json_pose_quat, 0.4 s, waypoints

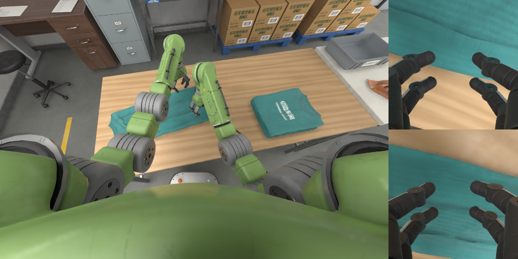R 491 -36 897, 0 0 -100, -60 80 0, 41, tips 18 -29 147, 18 29 147, -18 29 147, -18 -29 147. L 654 90 897, 0 0 -100, -59 80 0, 44, tips 18 30 147, 18 -30 147, -18 -30 147, -18 30 147. Base. Head 0 66. Camera 94 2 1516, 40 0 -91, 0 -100 0
{"right": {"position": [0.491, -0.036, 0.897], "rotation": [0.001, -0.314, 0.949, 0.001], "gripper": 0.041, "thumb": [0.018, -0.029, 0.147], "index": [0.018, 0.029, 0.147], "middle": [-0.018, 0.029, 0.147], "ring": [-0.018, -0.029, 0.147]}, "left": {"position": [0.654, 0.090, 0.897], "rotation": [0.000, 0.313, -0.950, 0.000], "gripper": 0.044, "thumb": [0.018, 0.030, 0.147], "index": [0.018, -0.030, 0.147], "middle": [-0.018, -0.030, 0.147], "ring": [-0.018, 0.030, 0.147]}, "base": [0.000, 0.000, 0.000], "head": [0.001, 1.152]}

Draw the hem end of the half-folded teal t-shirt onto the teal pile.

{"right": {"position": [0.491, -0.037, 0.897], "index": [0.018, 0.028, 0.147], "ring": [-0.018, -0.028, 0.147]}, "left": {"position": [0.654, 0.089, 0.897], "rotation": [0.000, 0.313, -0.950, -0.001], "thumb": [0.018, 0.029, 0.147], "ring": [-0.018, 0.031, 0.147]}, "base": [0.053, 0.007, -0.186], "head": [0.002, 1.150]}
